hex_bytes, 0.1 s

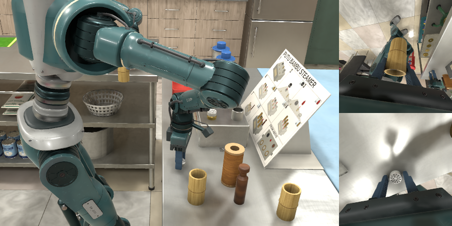R 54 664 929, 0 100 0, -23 0 -97, 41. L -178 511 1373, -21 83 -52, 92 0 -39, 47. Base. Camera 676, 1 47 88, 100 -3 0

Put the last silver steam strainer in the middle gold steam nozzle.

800800800800800800D65800800800800800800B35800800800
